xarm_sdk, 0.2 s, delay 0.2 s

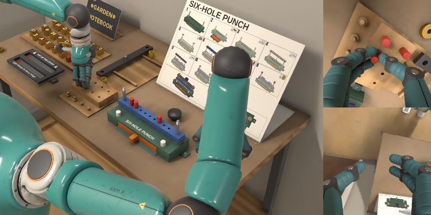R 381 -413 213, 0 0 -100, -25 97 0, 40, tips 0 -29 146, 12 28 146, -12 28 146. L 465 192 53, 0 1 -100, 86 51 0, 4, tips 0 11 146, 12 -9 147, -12 -12 147. Base. Camera -193 -803 909, 55 54 -64, 71 -71 1
right.set_servo_cartesian([381.3, -412.9, 212.8, 180.0, 0.1, -165.4])
right.set_gripper_position(270)
right.move_thumb(0.0, -29.0, 145.6)
right.move_index(11.5, 28.2, 146.5)
right.move_middle(-11.5, 28.2, 146.5)
left.set_servo_cartesian([464.8, 191.8, 53.2, 179.8, -0.2, 120.6])
left.set_gripper_position(26)
left.move_thumb(0.0, 10.5, 146.3)
left.move_index(11.5, -8.8, 147.4)
left.move_middle(-11.5, -12.0, 146.9)
base.move(0.0, 0.0, 0.0)

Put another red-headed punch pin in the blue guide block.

right.set_servo_cartesian([381.4, -413.2, 212.9, 180.0, 0.1, -165.4])
right.set_gripper_position(272)
right.move_thumb(0.0, -29.3, 145.7)
right.move_index(11.5, 28.4, 146.8)
right.move_middle(-11.5, 28.4, 146.7)
left.set_servo_cartesian([465.9, 180.1, 88.3, 179.8, -0.2, 120.6])
left.set_gripper_position(0)
left.move_thumb(0.0, 3.6, 142.7)
left.move_index(11.5, -3.6, 144.6)
left.move_middle(-11.5, -6.9, 144.9)
base.move(0.1, 0.0, 0.0)
